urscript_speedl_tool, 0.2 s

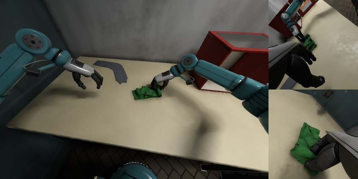R 147 425 378, -7 100 1, -99 -7 9, 12, tips 15 30 125, 21 57 126, 4 57 125. L -205 310 292, -3 100 0, -99 -3 -13, 48, tips 16 -15 124, 21 -78 125, 4 -78 125. Base. Head 0 49. Camera 1245, 0 75 66, 100 0 0

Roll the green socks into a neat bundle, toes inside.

speedl(in_tool([-0.002, 0.005, 0.005, 0.00, 0.00, 0.00]), a=5) # right
rq_move(255) # right
set_thumb([0.000, 0.009, 0.001]) # right
set_index([0.000, -0.016, 0.000]) # right
set_middle([0.000, -0.016, 0.000]) # right
speedl(in_tool([0.000, 0.000, 0.000, 0.00, 0.00, 0.00]), a=5) # left
rq_move(127) # left
set_thumb([0.000, 0.000, 0.000]) # left
set_index([0.000, 0.000, 0.000]) # left
set_middle([0.000, 0.000, 0.000]) # left
set_base([0.000, 0.000, 0.00])
set_head([0.00, 0.00])
